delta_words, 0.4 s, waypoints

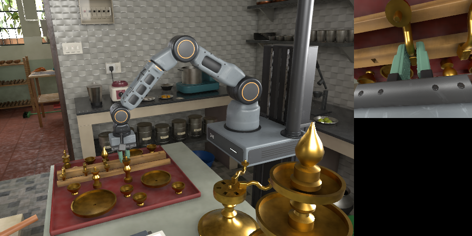R -229 481 1002, -2 100 5, -93 0 -37, 15. Base. Camera 528, -1 31 95, 100 3 0

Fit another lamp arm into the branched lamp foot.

R up 5 close 15
